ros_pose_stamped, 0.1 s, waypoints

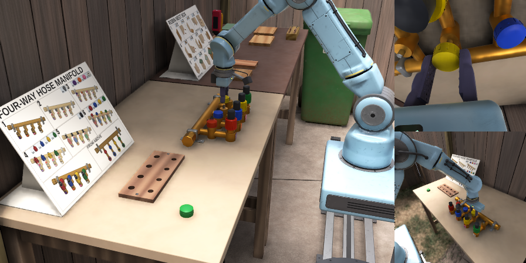R 557 -109 86, 1 0 -100, 1 100 0, 32. Camera 204 1311 662, 27 -86 -44, -95 -30 0
pose: {position: {x: 0.5566, y: -0.1092, z: 0.0863}, orientation: {x: 0.003, y: 1.000, z: -0.001, w: 0.004}}
gripper: {position: 0.0324}

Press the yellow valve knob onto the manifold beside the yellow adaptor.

pose: {position: {x: 0.5577, y: -0.1089, z: 0.0741}, orientation: {x: 0.005, y: 1.000, z: 0.003, w: 0.002}}
gripper: {position: 0.0224}
